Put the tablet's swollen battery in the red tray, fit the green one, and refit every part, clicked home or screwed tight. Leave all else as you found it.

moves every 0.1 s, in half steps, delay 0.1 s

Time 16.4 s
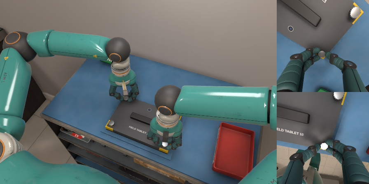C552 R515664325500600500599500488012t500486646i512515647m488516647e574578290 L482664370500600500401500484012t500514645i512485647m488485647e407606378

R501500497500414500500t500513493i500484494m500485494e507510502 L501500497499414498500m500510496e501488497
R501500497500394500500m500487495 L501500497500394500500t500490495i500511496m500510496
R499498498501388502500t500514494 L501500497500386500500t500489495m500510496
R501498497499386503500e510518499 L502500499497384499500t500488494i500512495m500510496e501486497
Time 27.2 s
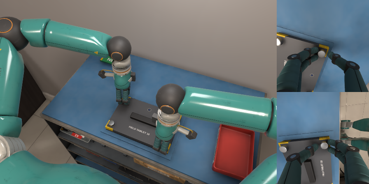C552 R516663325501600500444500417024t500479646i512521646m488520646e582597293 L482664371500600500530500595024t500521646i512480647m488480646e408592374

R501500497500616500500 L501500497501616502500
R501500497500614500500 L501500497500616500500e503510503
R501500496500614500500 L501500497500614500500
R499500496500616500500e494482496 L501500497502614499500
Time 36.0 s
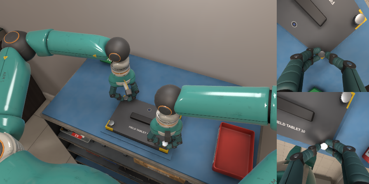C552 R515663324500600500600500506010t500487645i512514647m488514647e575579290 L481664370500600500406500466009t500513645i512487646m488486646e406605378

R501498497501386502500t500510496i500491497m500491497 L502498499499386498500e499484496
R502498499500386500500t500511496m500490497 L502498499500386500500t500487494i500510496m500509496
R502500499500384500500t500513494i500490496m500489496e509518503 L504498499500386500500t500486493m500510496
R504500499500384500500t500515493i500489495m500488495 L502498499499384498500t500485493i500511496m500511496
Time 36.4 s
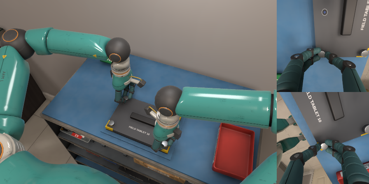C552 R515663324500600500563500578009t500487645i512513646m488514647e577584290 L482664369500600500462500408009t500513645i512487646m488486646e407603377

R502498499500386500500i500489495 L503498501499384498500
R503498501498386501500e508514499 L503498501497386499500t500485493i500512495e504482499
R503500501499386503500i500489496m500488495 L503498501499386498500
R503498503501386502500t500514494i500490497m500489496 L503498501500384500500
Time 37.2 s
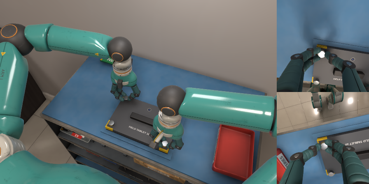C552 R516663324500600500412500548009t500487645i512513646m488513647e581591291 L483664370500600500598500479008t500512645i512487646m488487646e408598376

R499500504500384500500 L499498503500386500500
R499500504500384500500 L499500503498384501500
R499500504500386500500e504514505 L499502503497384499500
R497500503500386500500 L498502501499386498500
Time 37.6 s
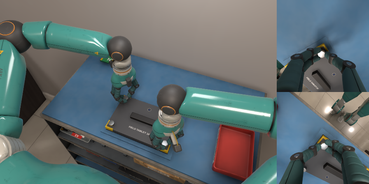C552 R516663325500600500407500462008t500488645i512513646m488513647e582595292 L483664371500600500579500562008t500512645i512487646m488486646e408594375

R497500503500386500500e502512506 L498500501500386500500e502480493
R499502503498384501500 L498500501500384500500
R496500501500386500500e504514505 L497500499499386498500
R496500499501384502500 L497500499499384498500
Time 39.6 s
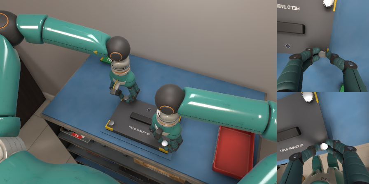C552 R515663325500600500579500438016t500484646i512516647m488517647e583603295 L482664370500600500407500537016t500516645i512484646m488483646e409585371

hold
Lt500501500
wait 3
R500498500
R500496500500506500500t500501500i500499500m500499500 L500496500500504500500
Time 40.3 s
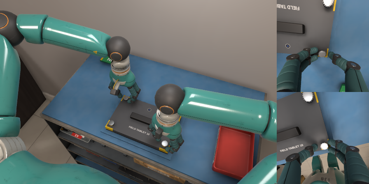C552 R515663325500600500579500438026t500478646i512521647m488521647e583603295 L482664370500600500407500537025t500522645i512479646m488479646e409585371

R503484501500530500500e496482495 L499484498500528500500t500496499i500503499m500502499
R504474505500558500500e499472490 L496474495500556500500t500500501i500500501m500499500
R504478511500586500500e498474492 L494478489500582500500t500495498i500504499m500503499
R507490515500606500500e498482494 L493490485500600500500t500501501i500500501m500500501
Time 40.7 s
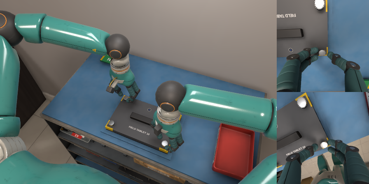C552 R515660326500600500562500422025t500479646i512521647m488521647e582600294 L481661370500600500418500557023t500520645i512480646m488480646e408585371

R507498517500614500500e497486497 L493500483501608502500t500501500
R508500518500616500500e495484497 L493500483503610501500i500499500
R508500518500614500500 L493500483500610500500
R508500518500616500500 L490500482500610500500
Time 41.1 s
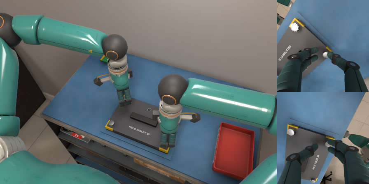C552 R517659329500600500483500401024t500479646i512520647m488520647e582596293 L480659366500600500483500599023t500521645i512480647m488480647e406587372

R508502518499616498500e494486500 L492502482503610501500e493510504
R508500518499614498500e492482501 L493500483503610501500e497508503
R508500518500616500500e494486500 L493500483501610502500e495512504
R506500519500616500500e494486500 L493500483500610500500e493512504
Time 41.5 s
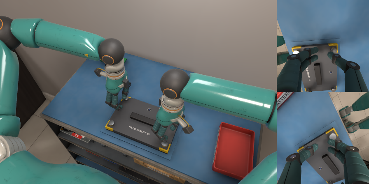C552 R519659333500600500413500450024t500479646i512520647m488520647e580593293 L478659362500600501562499578024t500521645i512480646m488480647e404590373

R507500517500616500500e494486500 L492500482500610500500e493512504
R507500517499614498500e494486500 L493500483501608502500e496512506
R508500518499616498500e492488502 L493502483501610502500e499514504
R508500518502616499500e492486501 L492502482501610502500e495512504
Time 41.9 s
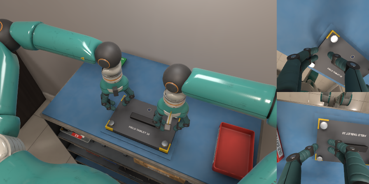C552 R521659337500600500407500536024t500479646i512520647m488520647e579590293 L476659359500600500600500506024t500521645i512480646m488480647e403593374

R508500518502616499500e492484501 L490498482500610500500e496512501
R508500518500616500500e490484501 L492500482500610500500e495512504
R508500518500614500500e490486503 L493500483500608500500e497512503
R507500517499616498500e490486503 L493500483501610502500e499512504
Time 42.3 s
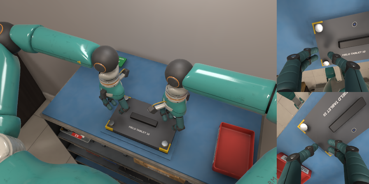C552 R522659342500600500469500595024t500479646i512520647m488520647e577587293 L474659355500600500571500430024t500521645i512480646m488480647e402596375

R507500517499616498500e489484504 L493500483501610502500e499514504
R508500518500616500500e488484502 L493502483500610500500e499514503
R508500518500616500500e488484502 L493500483500610500500e497512503
R508500518499614498500e487484504 L492500482501610502500e499512503
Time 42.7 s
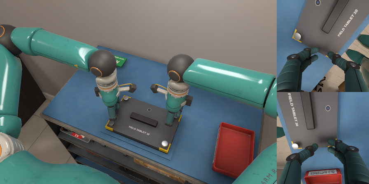C552 R524659346500600500554500584024t500479646i512520647m488520647e575584294 L473659351500600500495500400024t500521645i512480646m488480647e401598376

R508500518501616497500e485482505 L492500482501610502500e501512504
R507502517501612497500e487484504 L493500483500610500500e499514503
R504504513500592500500e487488504 L493500483500610500500e499514503
R503508510500566500500 L491502484501604502500e501514504
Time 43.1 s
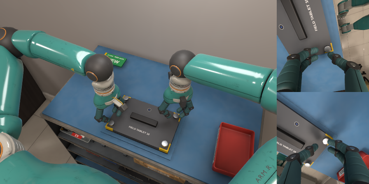C552 R526659350500600500599500513024t500479646i512520647m488520647e572580295 L471659347500600500422500437024t500521645i512480646m488480647e401601376

R504506507499540498500 L494504487501588502500e504516505
R501504504500520500500 L497508490500566500500e501514504
L498508494500538500500e501508502
L497506497500516500500e498504501
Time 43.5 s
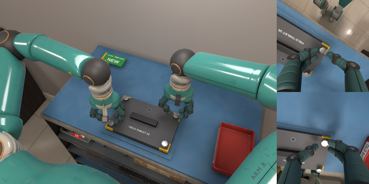C552 R527660351500600500598500478024t500479646i512520647m488520647e570578296 L470660344500600500400500499024t500521645i512480646m488480647e402604377

L499500498500506500500
L500500500
hold
hold
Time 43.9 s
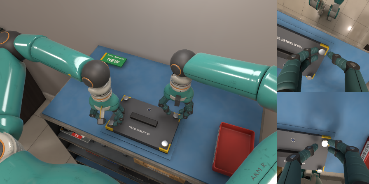C552 R527660351500600500598500478024t500479646i512520647m488520647e570579296 L469661344500600500400500507024t500521645i512480646m488480647e402605377

hold
R503504501500510500500 L500504500500506500500
R504508501500520500500 L501510502500512500500
R504512501499528498500 L499512503500518500500
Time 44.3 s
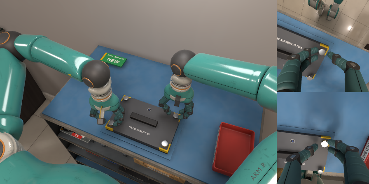C552 R527661351500600500596500473024t500479646i512520647m488520647e570579296 L469661344500600500400500510024t500521645i512480646m488480647e402605377

R503514501499532498500t500505500i500495500m500495500 L499512503500522500500t500496500i500504500m500504500
R501512502502530499500i500494500m500494500 L500512500500520500500t500495500m500505500
R501510502502524499500t500506500m500494500 L500512500500514500500i500504500m500505500
R500506500500514500500t500506500i500494500m500494500 L500506500500508500500t500495500i500504500m500505500
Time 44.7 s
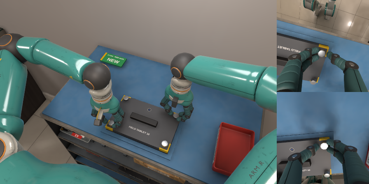C552 R528663351500600500588500452016t500483646i512516647m488517647e569579296 L469664344500600500403500524017t500518645i512483646m488483647e402607378

Rt500505500i500494500m500499500 Lt500495500i500504500m500505500
Rt500503500i500494500m500499499 Lt500495500i500505500m500505500
R498504501500498500500t500513494i500490496m500488495 Lt500495498i500504498m500505498
Rt500524486i500481490m500478490 L498502501500498500500t500482491i500514494m500515494
Rt500533478i500473485m500471485 Lt500471482i500523488m500523488
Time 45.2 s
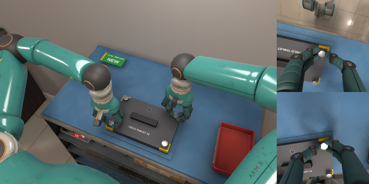C552 R528663352500600500586500449010t500487646i512513647m488515647e569579296 L469664344500600500404500526011t500514646i512486647m488486647e402608378

R500502500500496500500i500475486 L500500500500498500500t500469480i500526487m500526487
R500500500500494500500t500531480i500475487m500471486 L500500500500494500500t500469481i500526487m500526487
R499500498501484502500 L500500500500484500500t500470481
R499500498501474502500 L500500500500474500500m500525487
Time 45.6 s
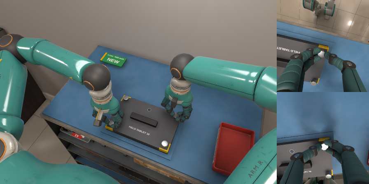C552 R528664352501600500587499451006t500489644i512511646m488514646e569579297 L469665344501600500403501524006t500512644i512487646m488488646e401608378

R499500498500466500500 L500500500500466500500e501492497
R500500500500460500500e503504501 L500500500500460500500
R500500500501454502500 L501500497500454500500
R500500500501450502500 L501500497500450500500
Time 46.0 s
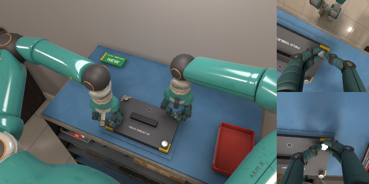C552 R527664351501600500597499474006t500489644i512510646m488514646e570580297 L469665344501600500400501499006t500512644i512487646m488489646e401607378

R499500498500448500500 L502500499500448500500
R501500497500452500500 L500500500500452500500
R502500499501470502500 L500500500500470500500
hold
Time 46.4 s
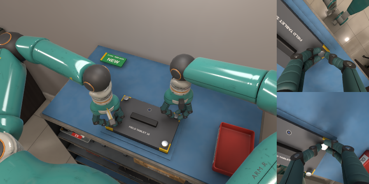C552 R527664351501600500599499512006t500489644i512510646m488514646e572583297 L469665344500600500407500462006t500512644i512487646m488489646e402606377

hold
R500500500500472500500t500529482i500479489m500474487e498498501 L500500500498472501500t500472483i500524488m500524488e499490496
R500500500500442500500t500526485i500481491m500476489 L500500500498442501500t500474485i500522490m500521490
R502500499501418502500t500524486i500483492m500478490 L502500499500418500500t500476487i500520491m500520491
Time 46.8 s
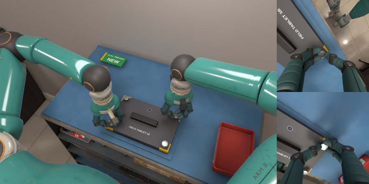C552 R527664351500600500597500525006t500489644i512510646m488514646e572583297 L469665343500600500413500450006t500512644i512487646m488489646e402605377

R504500499501400502500t500523488i500484493m500479491e514518498 L502500499500400500500t500478488i500519492m500518492e501486497
R504500499501392502500t500522488i500485493m500480491 L502500499499392498500t500479489i500518492m500517492
R504500501501392502500t500521489i500486494 L502500499499390498500t500480490i500517493
R504500501500392500500m500481492e508516499 L503500501500390500500m500516493e503484497
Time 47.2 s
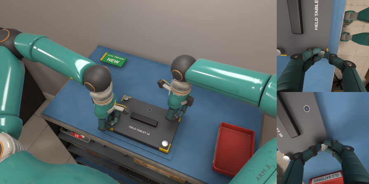C552 R528664350500600500557500582007t500488645i512510646m488514646e575587296 L470665343500600500467500406007t500512644i512487646m488488646e402602377

R505500503500390500500t500521489i500487494 L503500501498392501500
R505500503500390500500e506512500 L503500501497390499500t500480490i500516493
R506500504501392502500t500520490m500482493 L503500503499390498500t500481490m500515493
R504500505501390502500 L501500504500390500500e501484496
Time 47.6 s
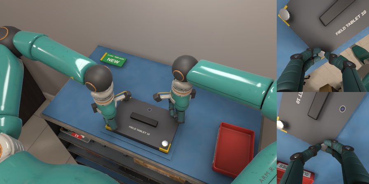C552 R528664350500600500477500597007t500488645i512510646m488513646e577590296 L470665343500600500548500412007t500512645i512487646m488489646e403599376

R504500505500392500500 L501500504500392500500
R504500507500392500500e503514503 L501500504499392498500e498482494
R502500508500390500500e500512506 L501500504499390498500
R501500508501390502500e503512503 L499500504499390498500
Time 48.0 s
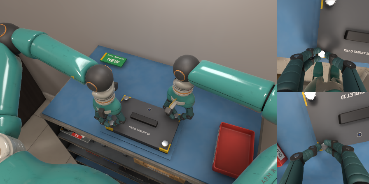C552 R529664350500600500413500549007t500488645i512510646m488513646e578594296 L471665344500600500597500476007t500512645i512487646m488489646e403596375

R501500508501392502500e505516503 L499500504499390498500
R499500509500392500500e502514506 L499500504497390499500
R499500509502390499500e500512506 L497500503498392501500
R498500507501390502500e501512504 L497500503500392500500
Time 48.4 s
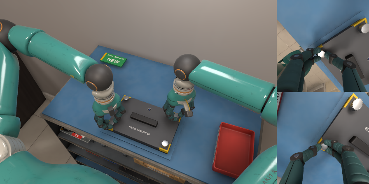C552 R529664351500600499405500468007t500488645i512510646m488513646e579597297 L471664344500600500583500556007t500512645i512487646m488489646e402593374

R496500508501390502500 L497500503500390500500
R496498506501392502500 L496500501499390498500e496484493
R496498506502392499500 L496500501499392498500
R495500504502390499500e499508504 L496500501499392498500
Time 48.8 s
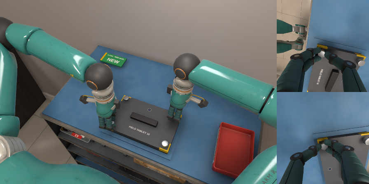C552 R529664351500600499459499409007t500488645i512511646m488514647e580600298 L470664345500600500514500599007t500512645i512487646m488488646e402589372

R494500502501392502500 L496500499498394501500e499482492
R494500502501408502500 L497500499498408501500
R496500501500430500500 L497500499500430500500
R496500501500460500500 L497500499500460500500
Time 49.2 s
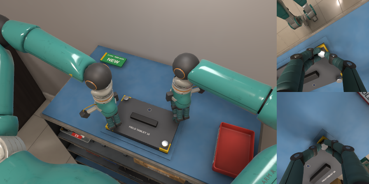C552 R528664352500600500535500406007t500488645i512511646m488514647e580602299 L469665345500600500441500581007t500512645i512487646m488488646e402586371

hold
hold
Rt500515493i500490496m500486494 Lt500486494i500512496m500511496
R498500501502506499500t500505498i500497499m500495498 L500500500500506500500t500495498i500504499m500504499
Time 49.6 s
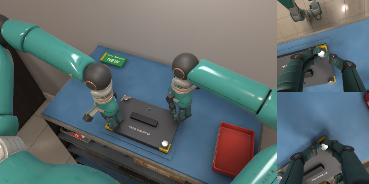C552 R528664352500600499551499414007t500488645i512511646m488514647e580603299 L469664345500600500428500569007t500512645i512487646m488488646e402586371

R500500500502530499500t500499500i500501500m500501500 L500500500500530500500t500501500i500499500m500499500
R501500502500560500500t500498500i500502500m500502500e501490496 L500500500500558500500t500502500i500498500m500498500
R501500502500588500500t500497500i500503500m500503500 L501500502500586500500t500503500i500497500m500497500
R500500500500606500500t500496500i500504500m500503500 L501500502502606499500t500504500i500496500m500496500e501512504
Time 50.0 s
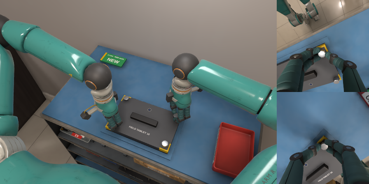C552 R528664352500600500530500405011t500487645i512513646m488517647e580602299 L470664345500600500446500584011t500515645i512485646m488487646e402587371

R500500500500614500500t500494500i500507500m500504499 L503500501502614499500t500505500i500495500m500494500
R499500498499614498500t500495500i500507500e499486496 L502500499503614501500m500494500
R501500497499614498500i500506500m500501500 L502500499501614502500i500498500m500496500
R501500497500614500500t500498500i500502500e496482495 L504500499501614502500m500499500e504512507
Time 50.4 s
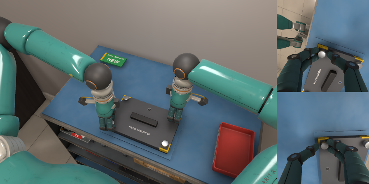C552 R529664352500600500450500414022t500481645i512519646m488521647e579600298 L470664345500600500526500597021t500520645i512481646m488481647e402590373

R501502497500616500500m500499500 L504502499500616500500t500501500
R501500497500616500500i500498500 L501500497500616500500
R501500497498614501500e497484497 L499500498502614499500e501510502
R501500497498614501500i500499500 L501500497502614499500
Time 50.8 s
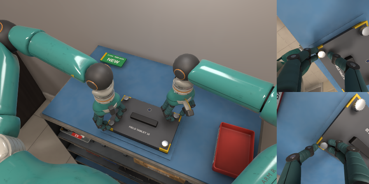C552 R529664351500600500401500483024t500479645i512521646m488520647e579597297 L470664344500600499591500542023t500521645i512480646m488480647e402594374

R499500498499616498500 L499500496501614502500
R499500496499614498500e493482498 L499500498501614502500
R497500497499614498500 L499500498500616500500
R497500499500616500500 L499500496500616500500e499514504
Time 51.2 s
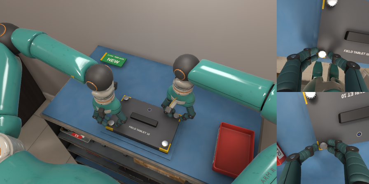C552 R529664351500600500424500565024t500479645i512520646m488520646e578593297 L470664344500600500591500458024t500521645i512480646m488480646e403597375

R497500499500614500500 L497500499503614501500
R497500499499614498500e489480499 L498500501502614499500e499510503
R496500501499616498500 L497502499500614500500
R496500501499616498500e489478499 L496500499501614502500
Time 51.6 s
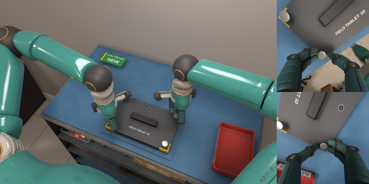C552 R528664350500600500501500600024t500479645i512520646m488520646e576590296 L470664343500600500525500403024t500521645i512480646m488480646e403600376

R496500501500614500500 L496500501501614502500
R499500503502614499500 L498502501501616502500e497510503
R499500503499614498500e487480500 L498500501500616500500
R498500501499614498500t500503500i500496500m500496500 L499500503500614500500t500497500i500504500m500504500
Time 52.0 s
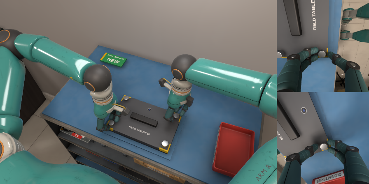C552 R528664351500600500578500563024t500479645i512520646m488520646e574586296 L469665343500600500442500419023t500521645i512480646m488480646e402603377

R499500503499614498500t500504500 L497500505501614502500t500496500
R501502502500612500500t500504500i500495500m500495500e485480501 L499502503501612502500t500496500i500504500m500505500
R501500504502596499500t500504500i500496500m500495500 L501500502500594500500t500496500i500505500m500505500
R501500502499572498500t500504500i500496500m500500501 L501500502500572500500t500496500i500499500m500505500
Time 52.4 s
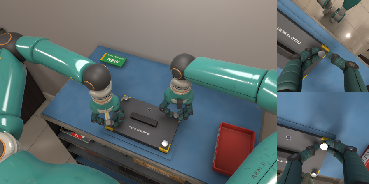C552 R528664351500600500598500482017t500483645i512516646m488517647e571581296 L469664344500600500400500492017t500518645i512483646m488484646e402607378

R498502501500540500500t500504500i500495500m500501500 L500500500500540500500t500496500m500499500
R498502501500508500500t500504500i500501500 L500500500500510500500t500496500m500499500
R497502499500472500500t500504500i500501500 L499500498500474500500t500499499i500502499m500503499e499492498
R497500499500440500500t500502499i500496499m500496499e506508500 L499500498500440500500t500493497i500508498m500509497
